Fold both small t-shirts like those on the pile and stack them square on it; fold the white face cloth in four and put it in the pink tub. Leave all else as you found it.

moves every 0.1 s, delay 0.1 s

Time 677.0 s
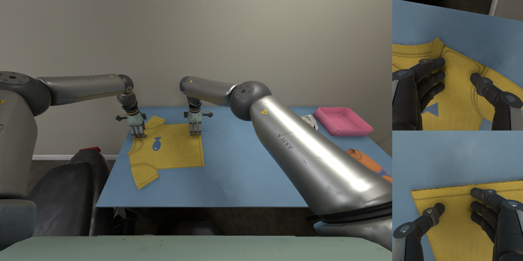C549 R495642380500600497506497400040t500470645i523528647m500529647r477528647e532547319 L419643376500600498493502600039t500529644i523472646m500472646r477472646e399538313 E500549

hold
Lm500499500
R502502497500500501500t500499500 L501502498500500500500
R502503497501500501500
R502502497501500500500 L501502498500500500500
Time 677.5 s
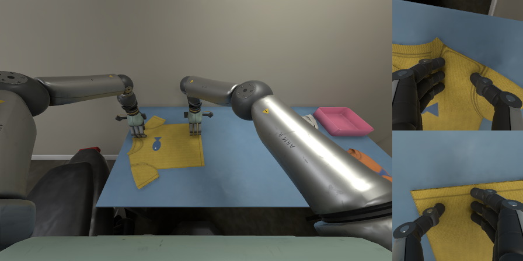C549 R495642380500600498506498400040t500470645i523528647m500529647r477528647e533547320 L419643376500600498493501600040t500529645i523472646m500472646r477472646e398538312 E500549

hold
R501502498500500500500
Rt500502500i500497500m500497500r500497500 Lt500498500i500502500m500502500r500502500
Ri500499500m500499500r500499500 Li500501500m500501500r500500501
Rt500509498i500496499m500495499r500495499 Lt500492498i500504499m500504499r500504499
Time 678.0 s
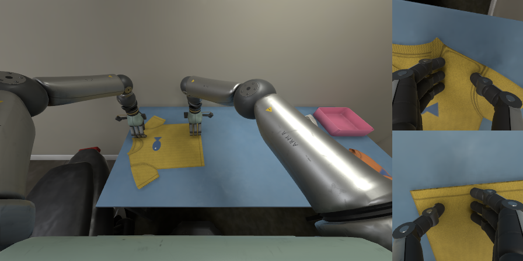C549 R495642380500600499506499400039t500470645i523527647m500527647r477527647e534546320 L419643376500600499493501600039t500529645i523473646m500473646r477472646e398538312 E500549

R501503498t500515496i500492498m500492498r500492498 Lt500485496i500507499m500507499r500507499
Rt500517495i500491498m500490498r500491498 L501503499t500483495i500509498m500509498r500509498
Rt500514495i500492498m500492498r500492498 L501502499t500486496i500508499m500508499r500508499
R502501499t500510497i500493499m500493499r500493499 Lt500490497i500507499m500507499r500507499
